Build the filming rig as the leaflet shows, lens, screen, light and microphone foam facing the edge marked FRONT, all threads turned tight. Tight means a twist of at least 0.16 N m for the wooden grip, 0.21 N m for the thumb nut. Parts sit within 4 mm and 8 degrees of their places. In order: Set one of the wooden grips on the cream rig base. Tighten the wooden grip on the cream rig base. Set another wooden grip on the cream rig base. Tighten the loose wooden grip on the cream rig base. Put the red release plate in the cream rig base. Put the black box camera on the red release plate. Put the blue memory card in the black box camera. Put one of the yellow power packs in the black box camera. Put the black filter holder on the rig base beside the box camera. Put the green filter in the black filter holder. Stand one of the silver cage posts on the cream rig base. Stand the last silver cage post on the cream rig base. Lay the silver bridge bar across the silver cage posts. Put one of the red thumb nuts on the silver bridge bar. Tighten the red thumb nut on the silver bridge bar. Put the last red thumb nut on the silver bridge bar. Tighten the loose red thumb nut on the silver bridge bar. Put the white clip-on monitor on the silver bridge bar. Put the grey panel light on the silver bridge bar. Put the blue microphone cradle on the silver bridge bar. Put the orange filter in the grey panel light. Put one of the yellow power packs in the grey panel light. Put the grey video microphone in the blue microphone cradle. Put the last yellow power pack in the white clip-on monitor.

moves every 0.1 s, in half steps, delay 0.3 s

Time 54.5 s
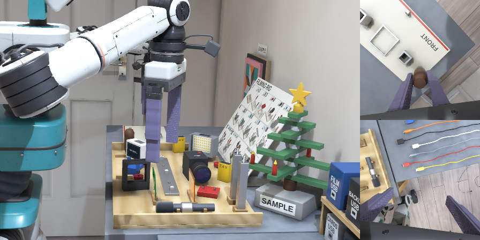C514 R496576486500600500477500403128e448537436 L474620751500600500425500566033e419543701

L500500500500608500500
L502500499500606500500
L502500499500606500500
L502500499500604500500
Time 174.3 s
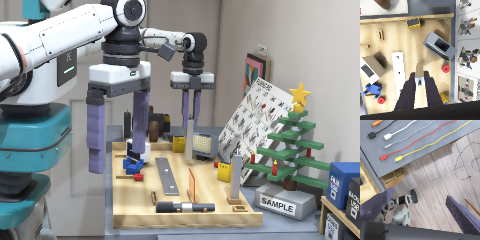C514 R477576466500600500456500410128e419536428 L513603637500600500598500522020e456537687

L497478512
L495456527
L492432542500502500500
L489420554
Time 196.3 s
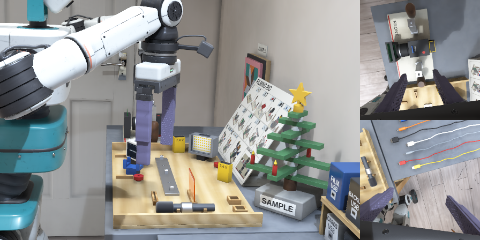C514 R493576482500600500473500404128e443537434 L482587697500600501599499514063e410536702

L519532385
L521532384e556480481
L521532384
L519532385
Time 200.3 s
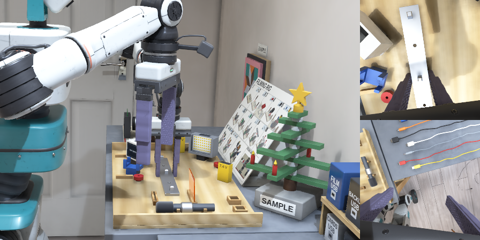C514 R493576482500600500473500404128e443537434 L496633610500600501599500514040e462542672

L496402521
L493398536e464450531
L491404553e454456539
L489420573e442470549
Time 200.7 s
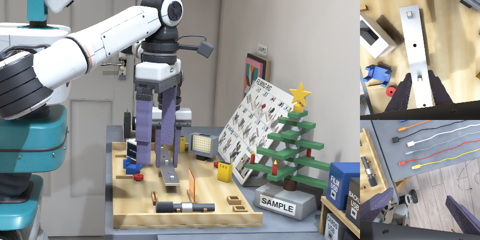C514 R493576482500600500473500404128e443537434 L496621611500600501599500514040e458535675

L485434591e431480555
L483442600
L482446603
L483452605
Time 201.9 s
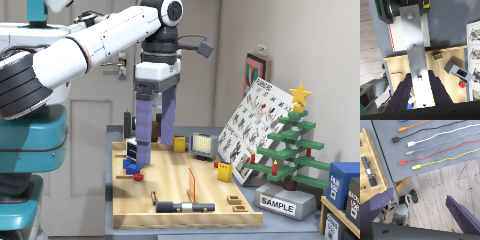C514 R493576482500600500473500404128e443537434 L486586669500600499599500513040e419532700

L481500615
L483506610
L484512602
L487520574
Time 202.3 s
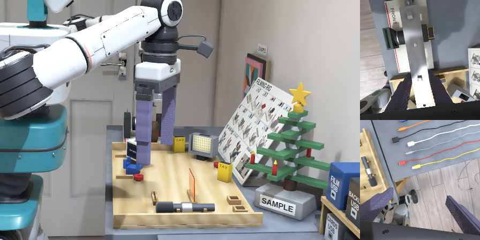C514 R493576482500600500473500404128e443537434 L482586698500600499599500513040e408537703

L495526545
L499520521
L499510506
L500504500
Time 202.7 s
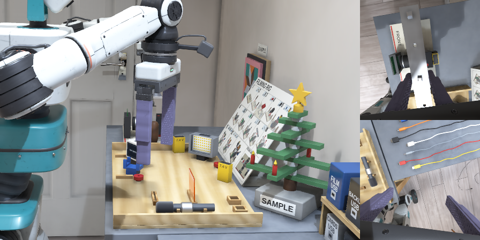C514 R493576482500600500473500404128e443537434 L478589717500600499599500513040e406539703

L500502500
hold
hold
hold
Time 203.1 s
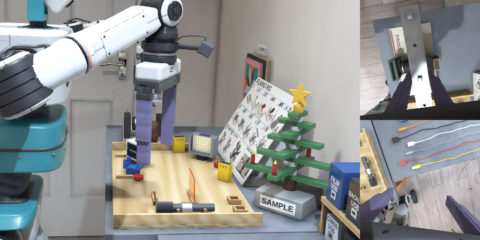C514 R493576482500600500473500404128e443537434 L478592718500600500599500513040e406539703

L500500500500502500500
L500504500
L500506500
L499506498
L499506498
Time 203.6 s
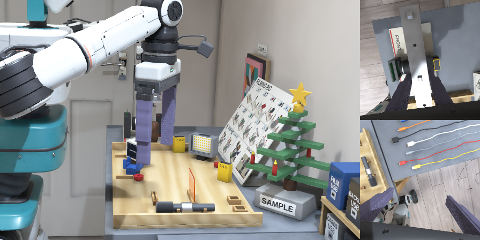C514 R493576482500600500473500404128e443537434 L478593718500600500599500512040e406540703

L500506500499502498500
L500508500
L500508500500500500500
L502508499
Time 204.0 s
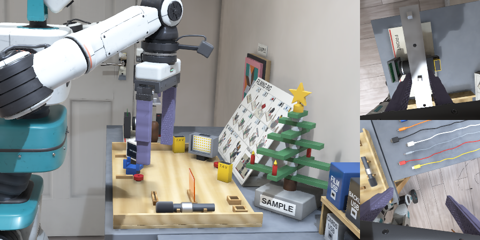C514 R493576482500600500473500404128e443537434 L478595718500600500599500512040e405540703

L502508499
L500508500
L500508500
L500508500
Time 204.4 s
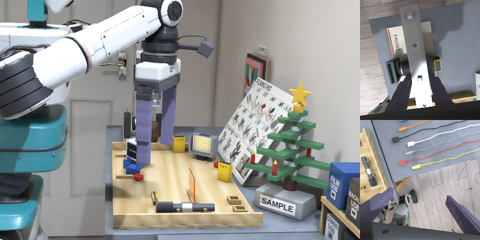C514 R493576482500600500473500404128e443537434 L478597718500600500599500512040e405541703

L499508498
L499506498
hold
L500502500
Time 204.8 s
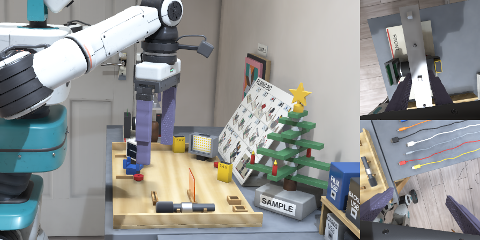C514 R493576482500600500473500404128e443537434 L478599718500600500599500512040e405541704

hold
hold
L500498500
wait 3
L500502500500500500514
hold
L500504500
hold
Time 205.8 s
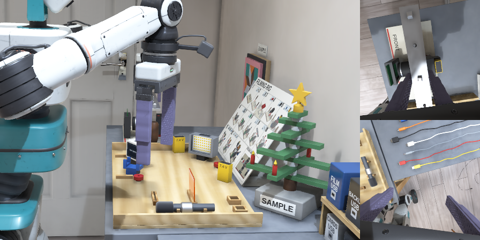C514 R493576482500600500473500404128e443537434 L478599718500600500599500512040e405541704

hold
hold
hold
hold
L500476500
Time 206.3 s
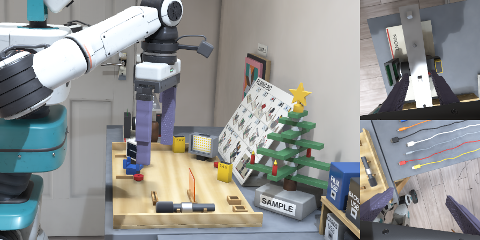C514 R493576482500600500473500404128e443537434 L478600718500600500599500512054e405541704

L500452497500498500500
L509438488500488500500
L517440479500476500500
L522460470500466500500
L527482463498458501500
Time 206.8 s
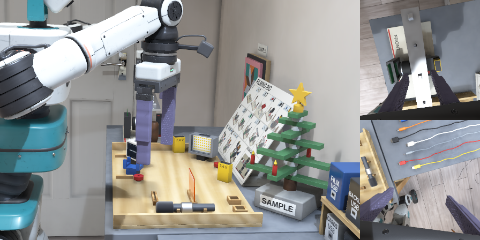C514 R493576482500600500473500404128e443537434 L478593718500600500599500513054e407539703

L532494454498450501500
L537498447500444500500
L539500446500440500500
L539502446500440500500e533484490
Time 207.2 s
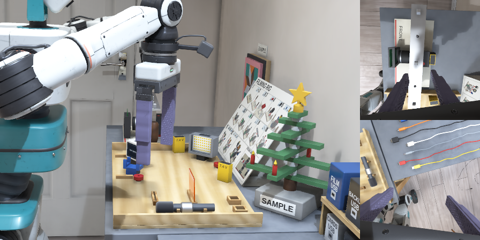C514 R493576482500600500473500404128e443537434 L484585711500600500591500541054e412537702

L541506445499440498500
L541506445499440498500
L539510446500440500500
L539514446500438500500
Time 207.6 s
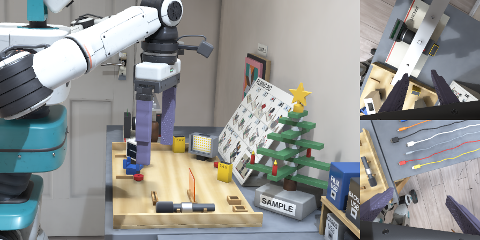C514 R493576482500600500473500404128e443537434 L492586699500600500565500576054e420534700

L539518446499438498500
L539518446499440498500
L539518446500440500500
L539520446500440500500e543490477
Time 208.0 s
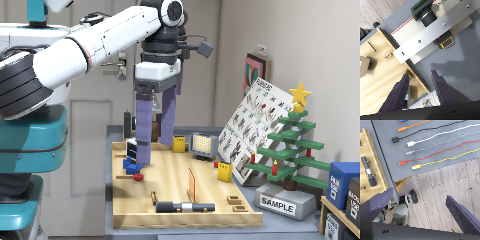C514 R493576482500600500473500404128e443537434 L501588687500600500523500597054e429533697

L541520445500440500500
L539516446502440499500
L538518445500440497500
L539520446499438498500
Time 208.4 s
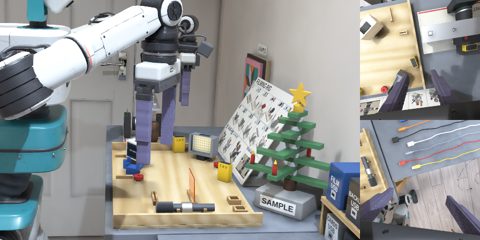C514 R493576482500600500473500404128e443537434 L510593675499600500478500598054e439531691

L539518446499438498500
L541518445500440500500
L541518445500440500500
L539520446500440500500
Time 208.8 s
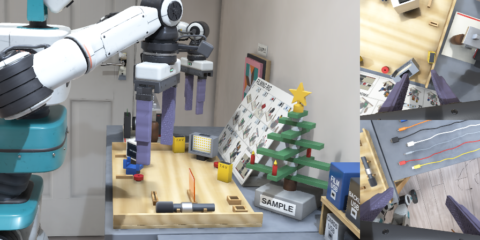C514 R493576482500600500473500404128e443537434 L518597662500600500436500577054e448531685

L537522447500440500500
L539524446500440497500
L537534447500442497500e535504454
L536548451500446500500e537516450
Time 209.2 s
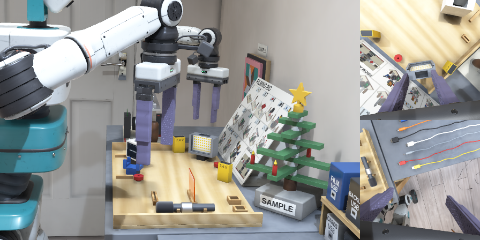C514 R493576482500600500473500404128e443537434 L527601650499600500409499541054e458533675

L529566462500456500500
L520582471499470498500
L513574484500482497500
L508556491500490497500
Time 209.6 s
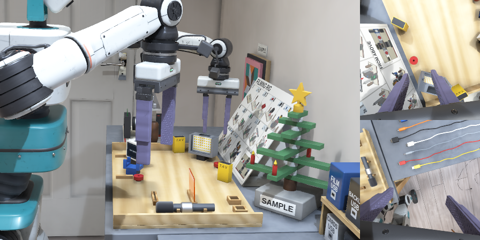C514 R493576482500600500473500404128e443537434 L535610639499600500400499499054e466537664

L503532495
L500516500500498500500
L500506500
L500504500
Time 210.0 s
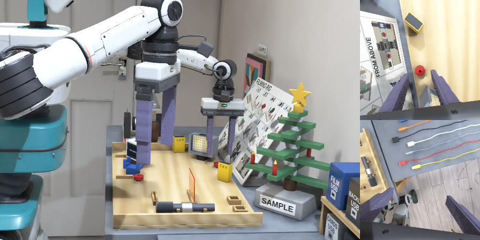C514 R493576482500600500473500404128e443537434 L538624636500600500401500486054e468543662

hold
hold
hold
L499514498
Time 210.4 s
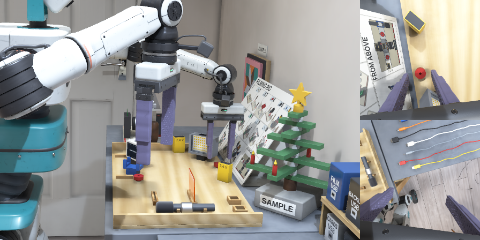C514 R493576482500600500473500404128e443537434 L538626636500600500401500486054e468544661

L499530498
L499532498
L500524500500502500500
L500514500
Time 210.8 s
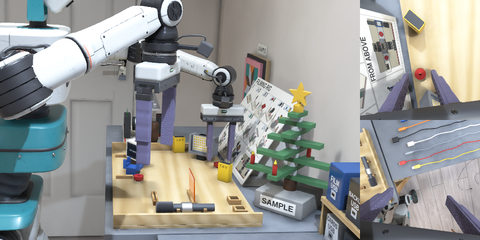C514 R493576482500600500473500404128e443537434 L537629636500600500401500486054e469545661

hold
hold
L500498500500500500460
hold
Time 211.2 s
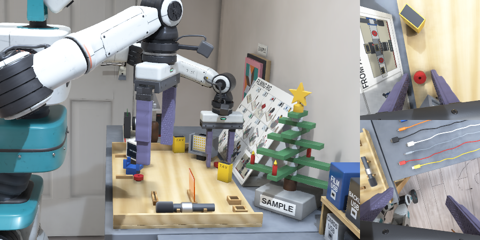C514 R493576482500600500473500404128e443537434 L537633636500600500401500487054e469547661

L500500500
hold
hold
hold
hold
